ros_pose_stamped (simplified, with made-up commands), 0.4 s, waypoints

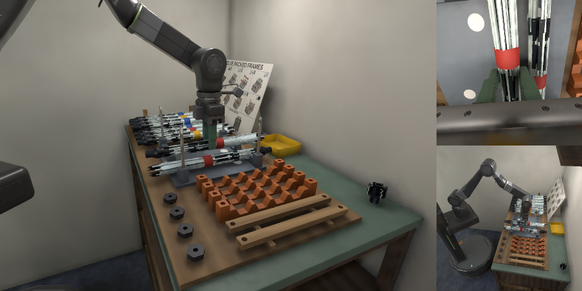R 472 -463 81, 0 0 -100, -70 -72 0, 31. Base. Camera -151 -734 343, 87 34 -37, 37 -93 1
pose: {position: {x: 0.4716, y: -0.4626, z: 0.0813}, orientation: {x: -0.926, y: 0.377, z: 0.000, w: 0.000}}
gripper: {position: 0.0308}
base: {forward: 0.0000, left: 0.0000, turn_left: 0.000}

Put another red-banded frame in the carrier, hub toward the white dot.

pose: {position: {x: 0.4715, y: -0.4626, z: 0.0680}, orientation: {x: -0.926, y: 0.377, z: 0.000, w: 0.000}}
gripper: {position: 0.0000}
